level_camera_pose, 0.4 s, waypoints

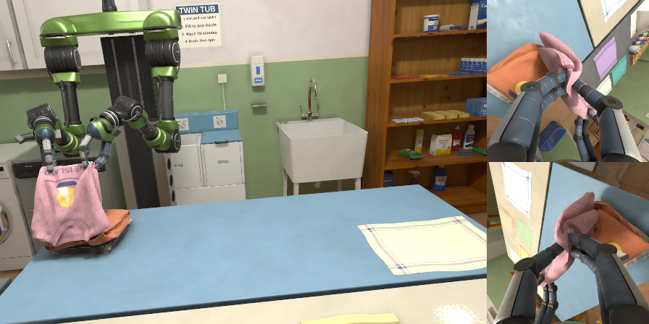R -633 322 1039, 23 82 -52, -46 56 69, 2, tips 0 -12 146, 12 7 147, -12 7 146. L -500 315 1035, -26 83 -50, -51 -55 -66, 1, tips 0 13 146, 12 -6 148, -12 -5 147. Base. Camera 1458, -2 31 95, 100 6 0
R342581510523582448454556569002t500500500i500500500m500500500 L375579509474583450449445434001t500500500i500500500m500500500 B500500500

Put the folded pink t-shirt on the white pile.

R342609537523586455448550569000t500529484i500477488m500480490 L375609536475586457444450434000t500471483i500525486m500522488
